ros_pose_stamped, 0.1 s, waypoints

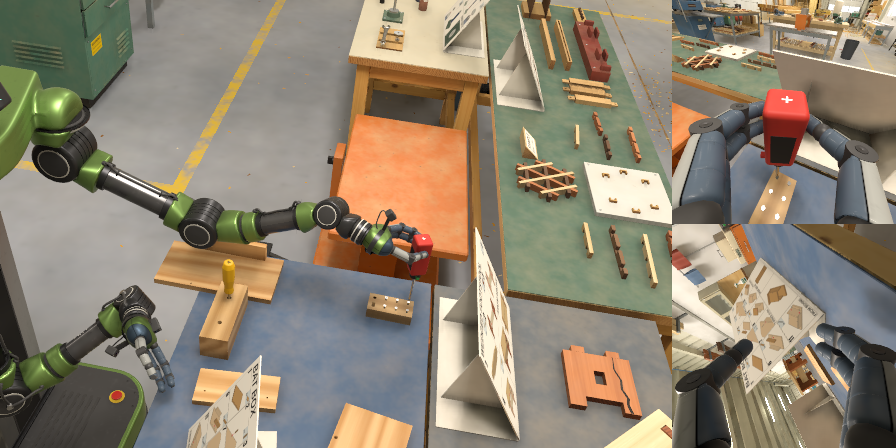R 462 -206 881, 63 -73 -26, 12 42 -90, 70, tips 0 -44 145, 12 43 147, -12 43 147. L 980 217 1018, 89 34 -29, 35 -94 -1, 35, tips 0 27 145, 12 -25 146, -12 -25 146. Base. Camera 873 -1064 2108, -6 77 -64, 98 16 9
right_pose: {position: {x: 0.4624, y: -0.2057, z: 0.8814}, orientation: {x: -0.135, y: 0.781, z: -0.524, w: 0.312}}
right_gripper: {position: 0.0696}
right_thumb: {thumb_x: 0.0000, thumb_y: -0.0440, thumb_z: 0.1454}
right_index: {index_x: 0.0115, index_y: 0.0429, index_z: 0.1466}
right_middle: {middle_x: -0.0115, middle_y: 0.0427, middle_z: 0.1467}
left_pose: {position: {x: 0.9805, y: 0.2175, z: 1.0179}, orientation: {x: -0.791, y: -0.143, z: -0.585, w: 0.109}}
left_gripper: {position: 0.0353}
left_thumb: {thumb_x: 0.0000, thumb_y: 0.0269, thumb_z: 0.1447}
left_index: {index_x: 0.0115, index_y: -0.0255, index_z: 0.1457}
left_middle: {middle_x: -0.0115, middle_y: -0.0255, middle_z: 0.1457}
base: {forward: 0.0000, left: 0.0000, turn_left: 0.000}

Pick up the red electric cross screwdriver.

right_pose: {position: {x: 0.4630, y: -0.2059, z: 0.8819}, orientation: {x: -0.140, y: 0.782, z: -0.525, w: 0.307}}
right_gripper: {position: 0.0698}
right_thumb: {thumb_x: 0.0000, thumb_y: -0.0442, thumb_z: 0.1454}
right_index: {index_x: 0.0115, index_y: 0.0432, index_z: 0.1466}
right_middle: {middle_x: -0.0115, middle_y: 0.0430, middle_z: 0.1467}
left_pose: {position: {x: 0.9807, y: 0.2171, z: 1.0189}, orientation: {x: -0.791, y: -0.143, z: -0.585, w: 0.109}}
left_gripper: {position: 0.0209}
left_thumb: {thumb_x: 0.0000, thumb_y: -0.0060, thumb_z: 0.1308}
left_index: {index_x: 0.0115, index_y: 0.0025, index_z: 0.1343}
left_middle: {middle_x: -0.0115, middle_y: 0.0026, middle_z: 0.1342}
